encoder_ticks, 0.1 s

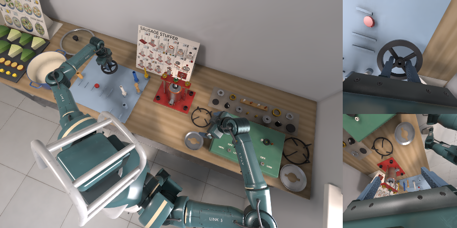R joints 127 56 -111 107 -56 72 -44, 441 -185 326, 10 41 -91, -100 2 -10, 110. L joints 79 72 -84 66 -91 84 -78, 456 575 124, 0 1 -100, 95 32 1, 33. Torso joints 445. Base. Camera 137 -178 1081, 29 20 -93, 61 -80 2
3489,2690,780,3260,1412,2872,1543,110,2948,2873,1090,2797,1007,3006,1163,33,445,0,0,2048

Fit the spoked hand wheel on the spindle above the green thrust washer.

3489,2690,780,3261,1412,2871,1543,110,2978,2855,1105,2872,994,3055,1252,0,445,0,0,2048
